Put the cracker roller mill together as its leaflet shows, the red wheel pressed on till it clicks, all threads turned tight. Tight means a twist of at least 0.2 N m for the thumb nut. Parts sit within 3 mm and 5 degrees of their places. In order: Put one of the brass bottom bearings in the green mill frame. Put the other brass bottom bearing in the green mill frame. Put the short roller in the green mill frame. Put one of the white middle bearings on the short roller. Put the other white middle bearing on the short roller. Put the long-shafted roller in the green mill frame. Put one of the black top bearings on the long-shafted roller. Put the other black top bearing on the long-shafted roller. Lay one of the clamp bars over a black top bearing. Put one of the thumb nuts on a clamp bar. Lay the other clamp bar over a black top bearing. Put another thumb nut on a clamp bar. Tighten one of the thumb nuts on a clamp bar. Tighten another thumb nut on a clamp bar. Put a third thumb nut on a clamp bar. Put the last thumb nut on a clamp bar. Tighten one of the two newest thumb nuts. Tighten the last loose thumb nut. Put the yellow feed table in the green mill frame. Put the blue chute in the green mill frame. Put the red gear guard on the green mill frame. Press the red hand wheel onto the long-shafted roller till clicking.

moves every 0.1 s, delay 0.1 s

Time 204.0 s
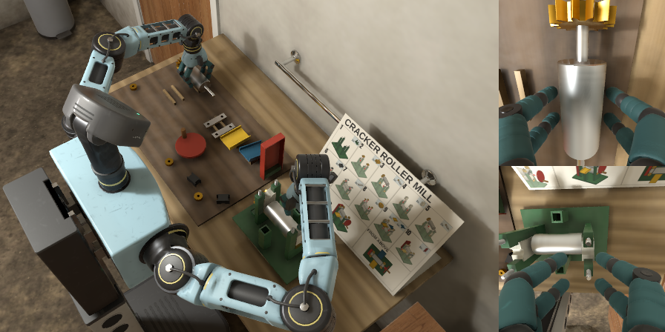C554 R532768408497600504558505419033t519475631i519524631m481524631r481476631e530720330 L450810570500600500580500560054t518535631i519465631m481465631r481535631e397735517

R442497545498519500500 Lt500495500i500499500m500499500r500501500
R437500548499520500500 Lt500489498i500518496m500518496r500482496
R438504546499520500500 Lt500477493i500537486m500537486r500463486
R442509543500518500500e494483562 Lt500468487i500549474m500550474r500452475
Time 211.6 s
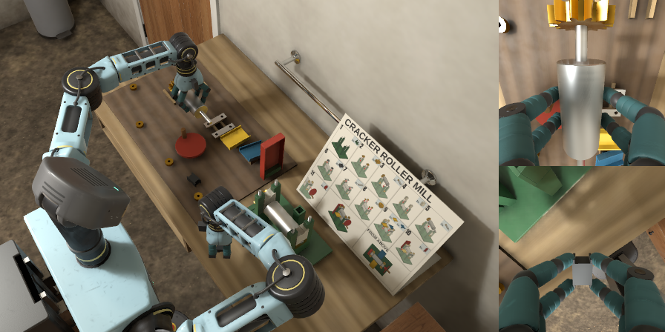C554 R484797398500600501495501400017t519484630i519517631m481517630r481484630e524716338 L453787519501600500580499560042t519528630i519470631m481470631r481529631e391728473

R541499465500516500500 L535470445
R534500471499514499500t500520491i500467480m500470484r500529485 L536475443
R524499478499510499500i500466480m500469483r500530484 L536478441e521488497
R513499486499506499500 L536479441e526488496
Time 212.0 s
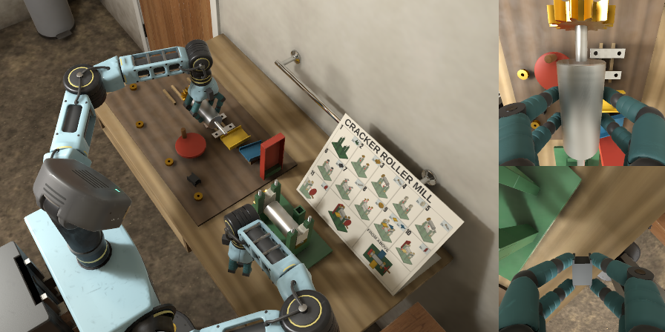C554 R499797387500600501476501403017t519484630i519517631m481517630r481484630e529716322 L467779501501600500580499560042t519528630i519470631m481470631r481529631e394725473

L536479441e531489495
R501499496 L537478441e534489493
L537478441e536486490
L537479441e538485487
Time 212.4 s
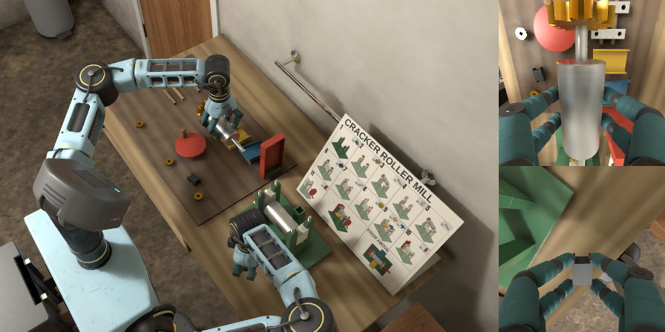C554 R501797385500600500473500404017t519484630i519517631m481517630r481484630e530716318 L481774481500600500580500560042t519528630i519470631m481470631r481529631e403721471

L536479441e540487485
L536478441e541489482
L536478441e543489478
L536479441e544489474
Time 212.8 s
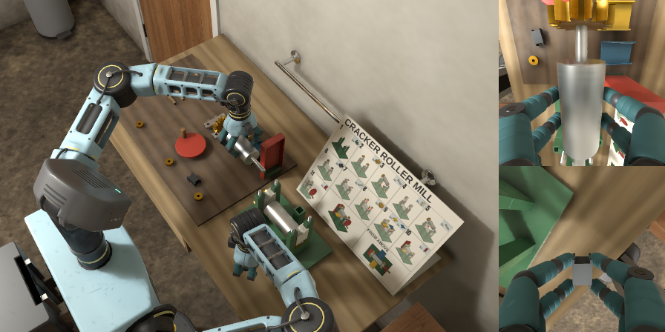C554 R501797385500600500473500404017t519484630i519517631m481517630r481484630e530716319 L495768461500600500580500560042t519528630i519470631m481470631r481529631e416716467

L537481441e544491470
L537484441e545494466
L536487441500499499500e544496462
L535492442e542499459
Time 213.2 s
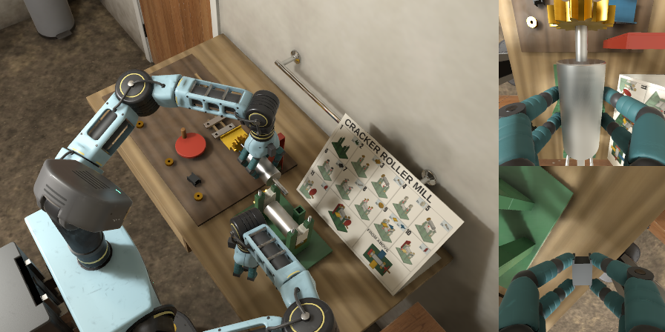C554 R502797385500600500473500404017t519484630i519517631m481517630r481484630e530716319 L510764441500600500580500560042t519528630i519470631m481470631r481529631e432713458

L532496446e539502458
R498499499 L526499455e532504462
L519501467e523505470
L510499482e514504481
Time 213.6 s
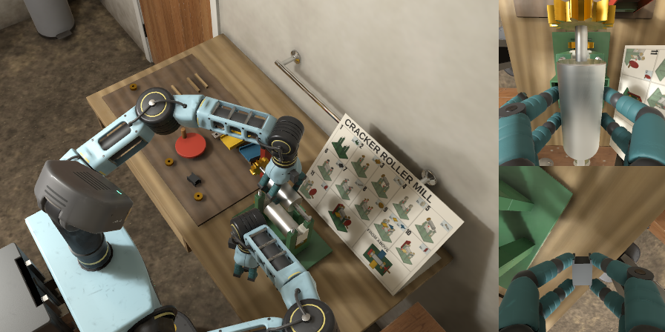C554 R502797385500600500473500404017t519484630i519517631m481517630r481484630e530716319 L522765422500600500580500561042t519528630i519470631m481470631r481529631e446714444

L502496493e507502491
Le502500497
L497494501500500500500
hold
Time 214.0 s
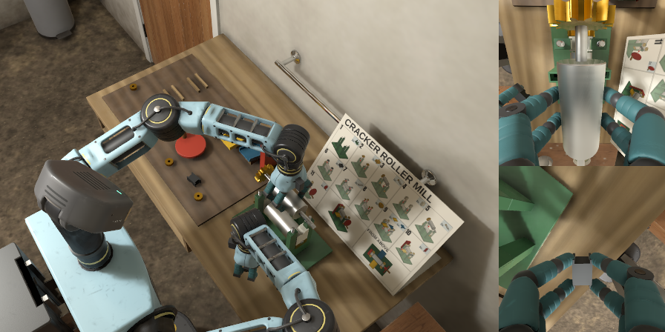C554 R502797385500600500473500404017t519484630i519517631m481517630r481484630e530716319 L525766420501600500580500561042t519528630i519470631m481470631r481529631e450715440

hold
hold
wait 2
R497499500
R497499501
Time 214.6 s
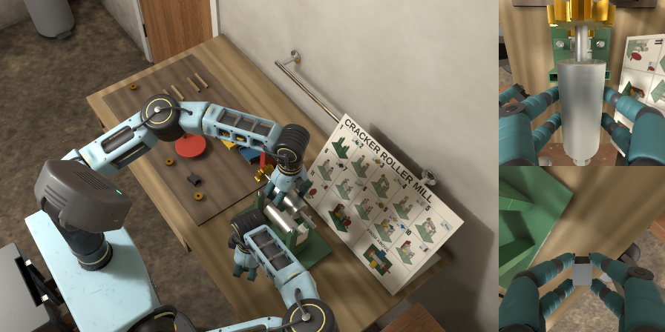C554 R502797385500600500473500404017t519484630i519517631m481517630r481484630e530716319 L525766420501600499580500560042t519528630i519470631m481470631r481529631e450715440

hold
hold
hold
L496503500501500500500
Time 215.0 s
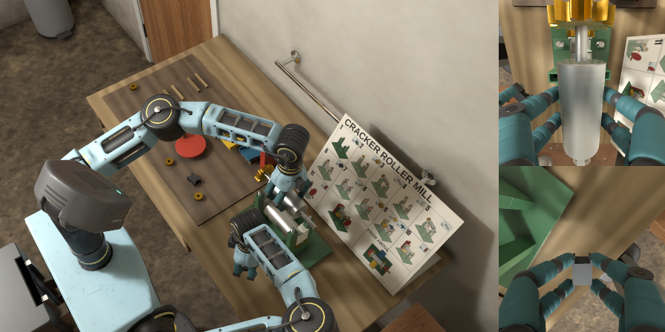C554 R501797385500600500473500404017t519484630i519517631m481517630r481484630e530716319 L525766420501600499580500561042t519528630i519470631m481470631r481529631e450715440

L495513500502500501500
L496520500e503509500
L497518500e503508499
L497512500e503506499
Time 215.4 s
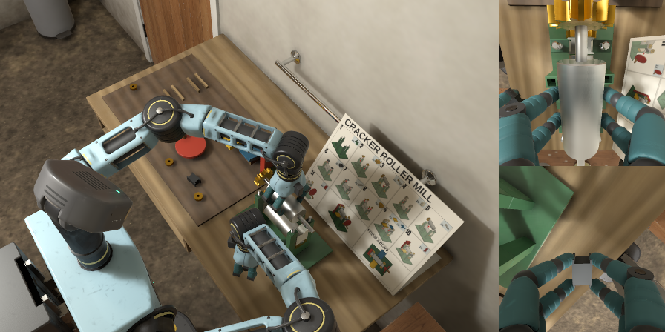C554 R501797385500600500473500404017t519484630i519517631m481517630r481484630e530716319 L524773420500600501580500560042t519528630i519470631m481470631r481529631e450717441

L497506499e502505499
L497501499e503503498
L497499499e502502498
Le503501497
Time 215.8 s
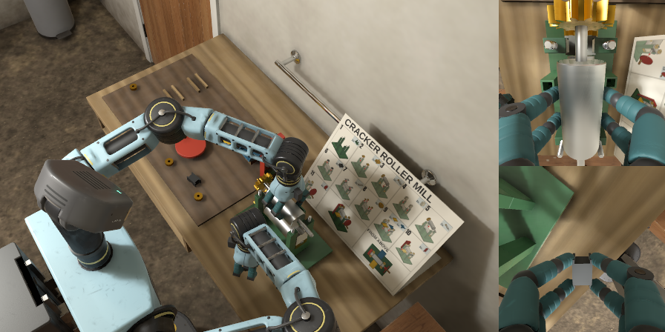C554 R501797385500600500473500404017t519484630i519517631m481517630r481484630e530716319 L524778420500600501580500561042t519528630i519470631m481470631r481529631e450719441

L497495500
hold
hold
hold
L498503499
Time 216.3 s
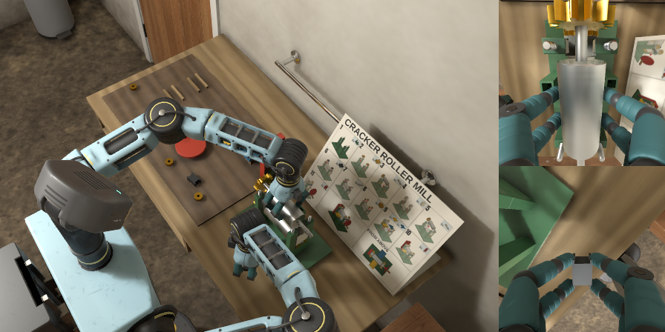C554 R501797385500600500473500404017t519484630i519517631m481517630r481484630e530716319 L524778420500600501580500560042t519528630i519470631m481470631r481529631e450720442

L498511499
L498515499
L498510499
hold
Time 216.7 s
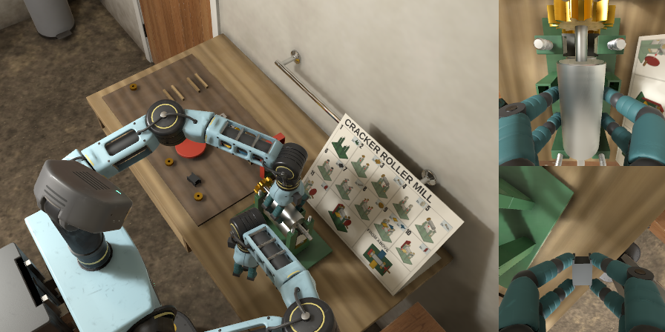C554 R501797385500600500473500404017t519484630i519517631m481517630r481484630e530716319 L524783420500600501580500560042t519528630i519470631m481470631r481529631e451722442

Rt500519492i500466479r500529485 L497496499
hold
hold
L497501499t500479493i500535487m500535487r500466487
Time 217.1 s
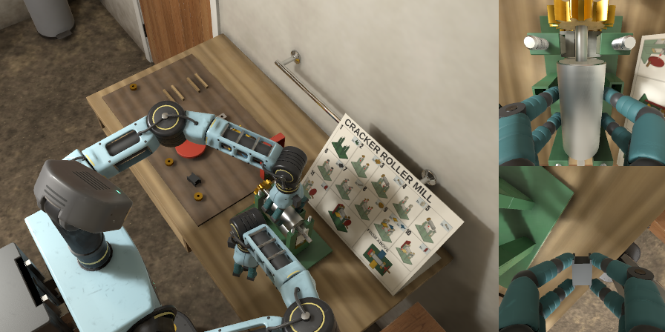C554 R501797385500600500473500404017t519484630i519517630m481517630r481484630e530716319 L524786420500600501580500560042t519528630i519470631m481470631r481529631e451723442

Ri500467480m500471484r500529485 Lt500493498i500513497m500513497r500488497
R498499500 Lt500501500i500499500m500499500r500501500
L498500500t500503500i500497500m500497500r500503500
Lt500504500i500495500m500495500r500504500
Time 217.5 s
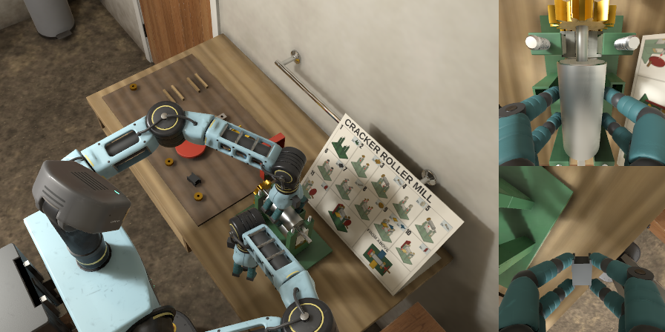C554 R501797385500600500473500404017t519484630i519517630m481517630r481483630e530716319 L524786420500600501580499561045t519530630i519469631m481469631r481530631e451723442

Lt500506500i500494500m500494500r500506500
hold
Rt500518493i500468481m500472485r500528486 Lt500503501i500498500m500498500
hold
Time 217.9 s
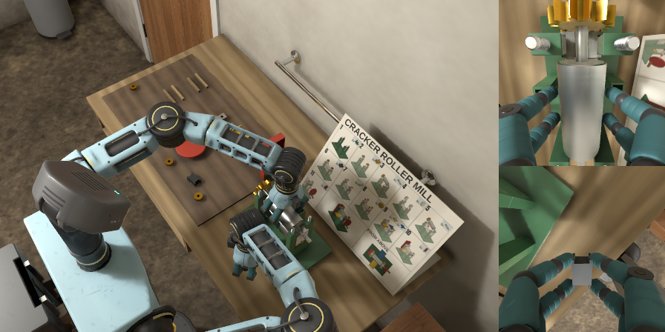C554 R501797385500600500473500404017t519484630i519517630m481517630r481483630e530716319 L524786420500600501580500560057t519536630i519463631m481463631r481536631e451723442

L499499500
L499497500
L499487500
Ri500470482m500473486r500527486 L498476500
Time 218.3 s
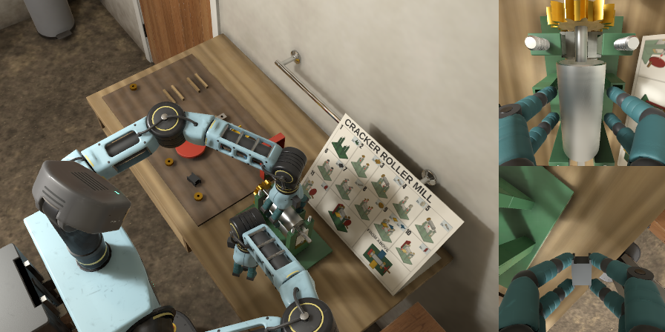C554 R501797385500600500473500404017t519483631i519516630m481516630r481483630e530716319 L524786420499600501580500560058t519537631i519463631m481463631r481537631e451723442

L498468500
L498469499
L499478500
hold
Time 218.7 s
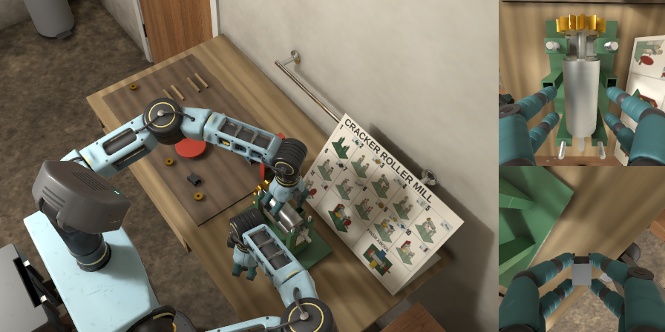C554 R501797385500600500473500404017t519483631i519516630m481516630r481483630e530716319 L524776420500600501580499561058t519537631i519463631m481463631r481537631e450719441

hold
hold
hold
hold
hold
